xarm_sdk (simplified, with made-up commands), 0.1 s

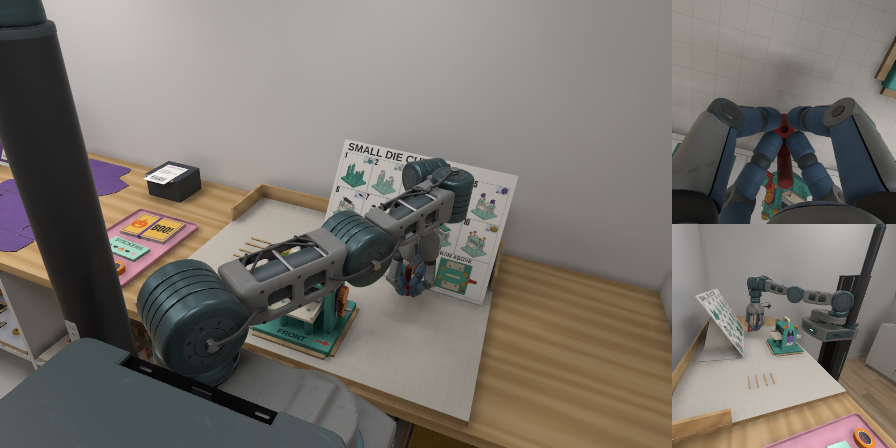R 523 -33 72, 0 0 -100, 52 86 0, 14, tips 0 -17 157, 17 0 157, 0 16 157, -16 0 157. Base. Camera -286 -153 711, 80 29 -52, 37 -93 5
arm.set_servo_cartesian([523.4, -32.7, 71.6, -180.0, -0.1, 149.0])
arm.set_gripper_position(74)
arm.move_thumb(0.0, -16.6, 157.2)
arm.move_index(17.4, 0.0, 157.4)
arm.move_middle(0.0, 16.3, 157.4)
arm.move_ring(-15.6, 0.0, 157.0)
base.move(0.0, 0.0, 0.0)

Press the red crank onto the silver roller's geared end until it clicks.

arm.set_servo_cartesian([523.4, -32.7, 75.5, -179.9, -0.2, 149.0])
arm.set_gripper_position(0)
arm.move_thumb(0.0, -2.3, 149.6)
arm.move_index(-4.3, 0.0, 145.5)
arm.move_middle(0.0, -4.2, 145.1)
arm.move_ring(3.6, 0.0, 145.6)
